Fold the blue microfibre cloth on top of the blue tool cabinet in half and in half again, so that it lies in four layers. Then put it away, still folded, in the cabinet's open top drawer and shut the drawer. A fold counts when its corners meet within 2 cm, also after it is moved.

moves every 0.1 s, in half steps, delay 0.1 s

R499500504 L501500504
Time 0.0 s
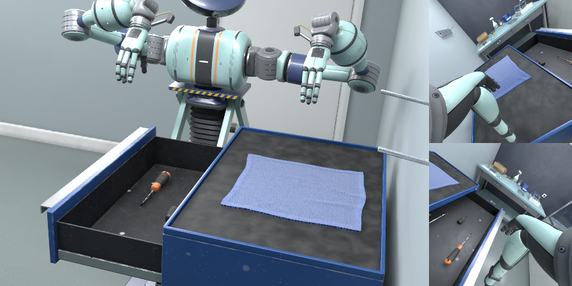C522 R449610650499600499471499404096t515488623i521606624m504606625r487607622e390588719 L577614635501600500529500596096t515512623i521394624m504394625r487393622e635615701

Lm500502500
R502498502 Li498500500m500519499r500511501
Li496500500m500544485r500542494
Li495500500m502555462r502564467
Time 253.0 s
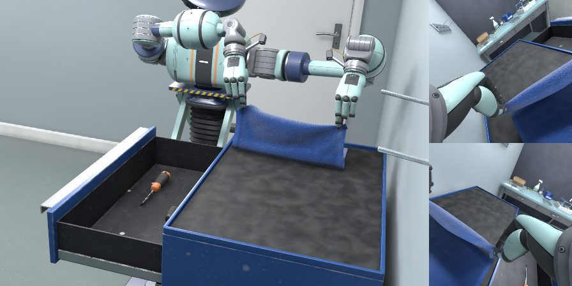C522 R529620625520598495480499402000t517537624i518553625m507545563r490543555e453585695 L594622599500600498534501594000t516461624i517445626m507455563r490457556e630608692

R514490545 L513488543
R514496547 L514494545
R514504547e495490505 L514502545
R514514545e495488507 L514512545
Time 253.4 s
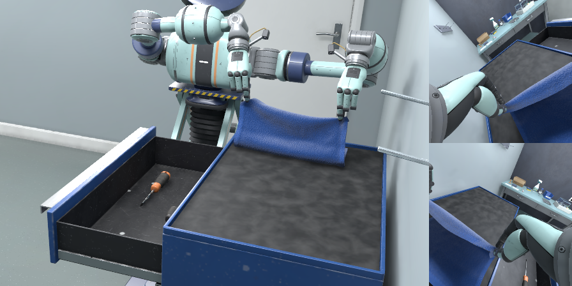C522 R532619635520598495480499402000t517537624i518553625m507545563r490543555e452580697 L597620609500600498534502594000t516461624i517445626m507455563r490457556e635611700

R513520543 L513520541
R512526537 L512526535
R510530532 L511528530
R509532530 L509530528
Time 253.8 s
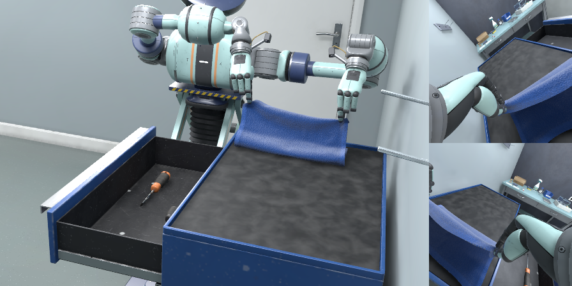C522 R534623642520598495480499402000t517537624i518553625m507545563r490543555e451578698 L599625616500600499534501594000t516461624i517445626m507455563r490457556e638613706

R509532530 L509532528
R509530530 L509530528
R508522522 L506520521
R504508511 L502508511
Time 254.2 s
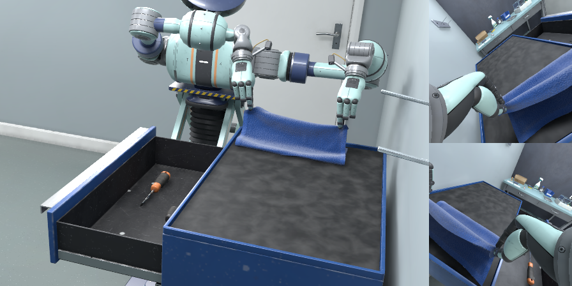C522 R536630647520598495480499402000t517537624i518553625m507545563r490543555e451579697 L601631621500600499534501594000t516461624i517445626m507455563r490457556e641616713

hold
hold
hold
hold
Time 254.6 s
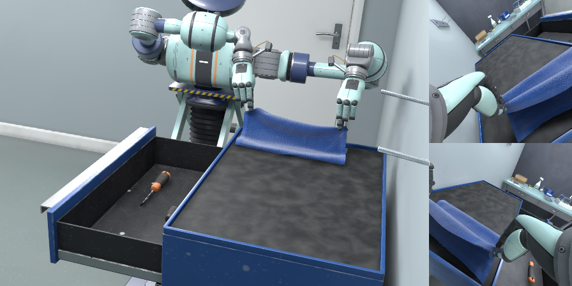C522 R536631648520598495480499402000t517537624i518553625m507545563r490543555e451580697 L601632621500600499534501594000t516461624i517445626m507455563r490457556e641617714

hold
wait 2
R495492485 L493492482
R490484466 L487486461
R484480450 L481482446
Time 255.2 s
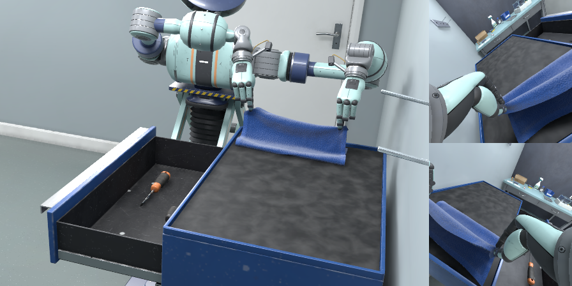C522 R535629646520598495480499402000t517537624i518553625m507545563r490543555e451580697 L600631619500600499534501594000t516461624i517445626m507455563r490457556e641616713

R483480448 L480482444
R483480448498498498500 L480484442
R486482451 L483488446e459476432
R484486450498500500500 L483494448e459476436
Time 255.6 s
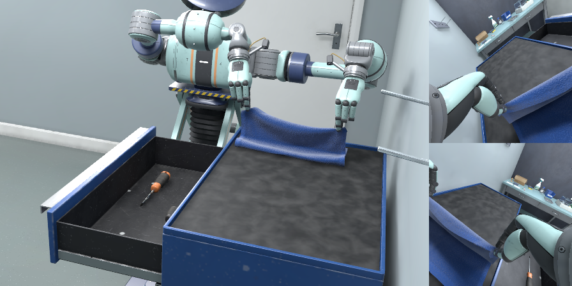C522 R532626634521598495481499402000t517537624i518553625m507545563r490543555e451581696 L596628606500600499534501594000t516461624i517445626m507455563r490457556e636613701

R486492453 L483496448
R486496451 L483502448
R486500453 L483504450
R487500459 L484504454
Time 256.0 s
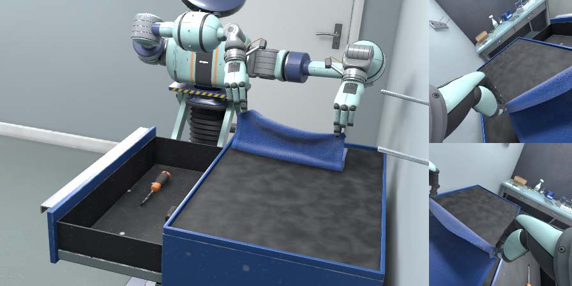C522 R529624622521598495481499402000t517537624i518553625m507545563r490543555e453584695 L592628594500600499535501594000t516461624i517445626m507455563r490457556e629609691

R490498468 L488500463
R500490498 L499492494
R511482528 L512486526
R516476546 L518482546
